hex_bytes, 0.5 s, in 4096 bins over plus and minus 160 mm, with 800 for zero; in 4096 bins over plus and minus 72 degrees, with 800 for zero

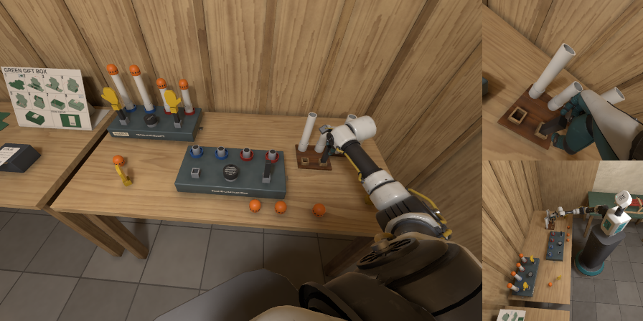R 370 608 608, 1 100 2, 11 -2 99, 23, tips 15 20 124, 15 73 125, 6 43 74, -10 40 66, -21 39 60. Base. Head -25 48. Camera 721, 0 75 66, 100 0 0

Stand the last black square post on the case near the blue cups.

8017F3868800800800CC27FD8338007FD7C2801800800800800800800800800800800800800800800
